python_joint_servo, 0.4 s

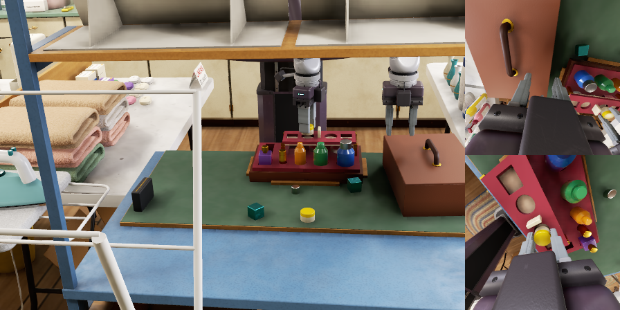R joints -42 45 19 95 -1 22 -29, 358 82 124, 0 -1 -100, 95 -30 0, 33. L joints 18 45 12 94 0 29 -19, 466 322 158, 0 0 -100, -1 -100 0, 45. Torso joints 837. Base. Camera 1955 171 750, -90 -17 -40, -16 98 -6
right.servo_j([-0.740, 0.779, 0.327, 1.650, -0.013, 0.390, -0.511])
right.gripper.move(0.033)
left.servo_j([0.318, 0.790, 0.208, 1.634, 0.006, 0.513, -0.329])
left.gripper.move(0.045)
torso.move(0.837)
base.move(0.000, 0.000, 0.000)

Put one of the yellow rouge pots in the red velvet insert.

right.servo_j([-0.740, 0.807, 0.340, 1.636, -0.008, 0.356, -0.516])
right.gripper.move(0.027)
